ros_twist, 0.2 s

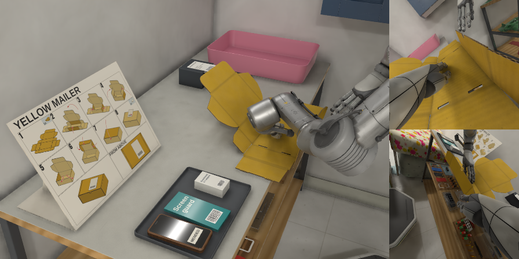R 282 -298 821, -11 -8 -99, 74 66 -13, 37, tips 30 105 101, 29 150 111, 5 166 110, -19 156 105. L 517 6 759, 1 -8 -100, -11 99 -8, 38, tips 31 -106 99, 29 -155 104, 5 -166 109, -19 -156 105. Base. Camera 211 1111 1512, 40 -75 -52, -88 -48 2

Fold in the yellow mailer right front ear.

right_twist: {linear: {x: 0.131, y: -0.043, z: 0.004}, angular: {x: -0.04, y: 0.03, z: -0.02}}
right_gripper: {position: 0.038}
right_thumb: {thumb_x: 0.000, thumb_y: 0.000, thumb_z: 0.000}
right_index: {index_x: 0.000, index_y: 0.000, index_z: 0.000}
right_middle: {middle_x: 0.000, middle_y: 0.000, middle_z: 0.000}
right_ring: {ring_x: 0.000, ring_y: 0.000, ring_z: 0.000}
left_twist: {linear: {x: 0.000, y: 0.000, z: 0.000}, angular: {x: 0.00, y: 0.00, z: 0.00}}
left_gripper: {position: 0.023}
left_thumb: {thumb_x: 0.001, thumb_y: -0.006, thumb_z: -0.015}
left_index: {index_x: 0.000, index_y: 0.000, index_z: 0.000}
left_middle: {middle_x: 0.000, middle_y: 0.000, middle_z: 0.000}
left_ring: {ring_x: 0.000, ring_y: 0.000, ring_z: 0.000}
cmd_vel: {linear: {x: 0.000, y: 0.000}, angular: {z: 0.00}}
